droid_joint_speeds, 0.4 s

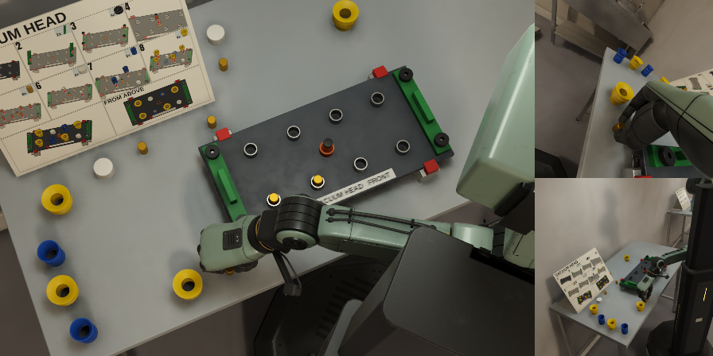R joints -103 -18 106 9 -52 -15, -47 346 872, 1 0 -100, -43 90 -1, 4, tips 20 37 148, 22 70 150, 8 52 87, -13 49 76. Torso joints 837. Base. Camera -296 164 2245, 30 13 -94, 41 -91 1

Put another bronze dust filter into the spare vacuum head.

[-0.06, -0.10, 0.40, -0.28, -0.26, 0.47, 1.00, 0.000, 0.002, -0.001, -0.001, -0.003, -0.001, 0.000, 0.001, -0.013, 0.000, 0.000, -0.007, 0.000, 0.000, 0.000, 0.000]
